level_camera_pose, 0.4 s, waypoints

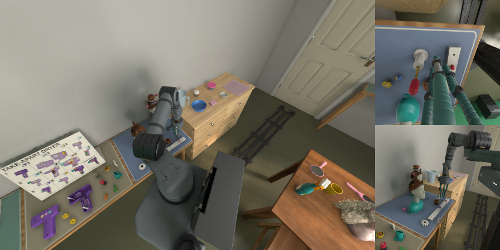R -88 932 613, -3 100 -4, 100 3 -9, 26. Base. Camera 978, 0 79 61, 100 0 0
R478733403497600496600503491026 B500500500

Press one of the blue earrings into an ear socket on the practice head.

R478741403497600497599502484026
